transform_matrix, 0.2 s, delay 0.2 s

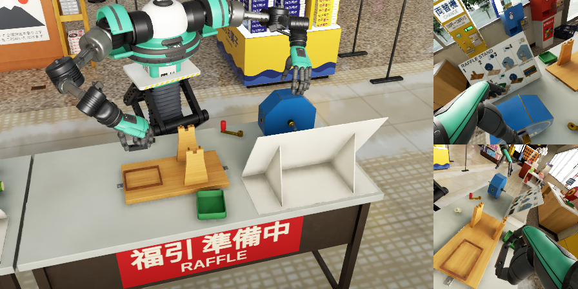R 541 -340 225, -18 5 -98, 29 96 -1, 33, tips 13 14 124, 14 77 125, 6 45 62, -11 43 56, -22 42 51. L 492 273 237, -7 -23 -97, -95 31 -1, 96, tips 15 12 123, 21 -106 124, 4 -106 125, -13 -107 122, -28 -104 102. Base. Camera 1565 -681 951, -71 42 -57, 52 85 -1
right matrix: -0.939 0.295 -0.177 0.541 0.291 0.956 0.049 -0.340 0.183 -0.005 -0.983 0.225; gripper: 0.033; thumb: 0.013 0.014 0.124; index: 0.014 0.077 0.125; middle: 0.006 0.045 0.062; ring: -0.011 0.043 0.056; little: -0.022 0.042 0.051
left matrix: -0.300 -0.952 -0.067 0.492 -0.923 0.307 -0.231 0.273 0.241 -0.008 -0.971 0.237; gripper: 0.096; thumb: 0.015 0.012 0.123; index: 0.021 -0.106 0.124; middle: 0.004 -0.106 0.125; ring: -0.013 -0.107 0.122; little: -0.028 -0.104 0.102
base: 0.000 0.000 0.000

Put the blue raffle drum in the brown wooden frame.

right matrix: -0.940 0.292 -0.175 0.541 0.288 0.956 0.048 -0.341 0.181 -0.006 -0.983 0.225; gripper: 0.018; thumb: 0.018 0.059 0.109; index: 0.022 0.032 0.107; middle: 0.006 0.045 0.063
left matrix: -0.299 -0.952 -0.071 0.493 -0.925 0.307 -0.225 0.273 0.236 -0.002 -0.972 0.209; gripper: 0.094; thumb: 0.015 0.008 0.124; index: 0.021 -0.101 0.125; middle: 0.004 -0.101 0.125; ring: -0.013 -0.102 0.122; little: -0.028 -0.101 0.104
